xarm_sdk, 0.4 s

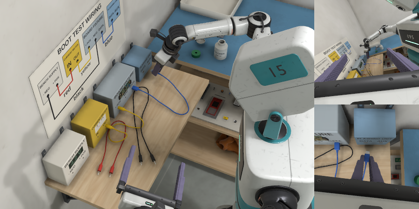R 465 -522 67, 34 -17 -92, -46 -89 0, 16. L 378 145 402, -5 -100 -7, -95 7 -32, 128. Camera 279 835 1427, 9 -65 -75, -99 -12 -1
right.set_servo_cartesian([465.0, -522.1, 66.7, -180.0, -22.4, -27.1])
right.set_gripper_position(105)
left.set_servo_cartesian([378.3, 145.0, 402.3, -102.4, -71.1, -171.3])
left.set_gripper_position(850)

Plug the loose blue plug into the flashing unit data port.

right.set_servo_cartesian([481.3, -527.8, 49.2, -180.0, -22.6, -19.3])
right.set_gripper_position(0)
left.set_servo_cartesian([378.5, 145.0, 402.2, -102.4, -71.1, -171.3])
